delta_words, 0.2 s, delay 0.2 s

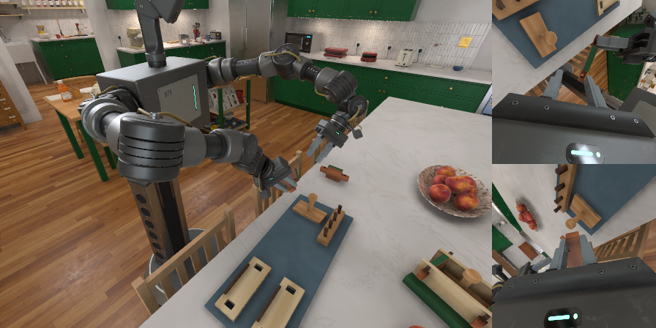R 148 495 600, 68 69 24, -71 70 2, 23. L 246 442 701, -55 78 -30, -79 -60 -14, 42. Base. Camera 667, 0 56 83, 100 -1 0

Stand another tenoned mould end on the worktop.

R right 0 tipright 1 close 23 L left 44 down 11 near 33 tipnear 5 cw 7 tipleft 8 B500500500
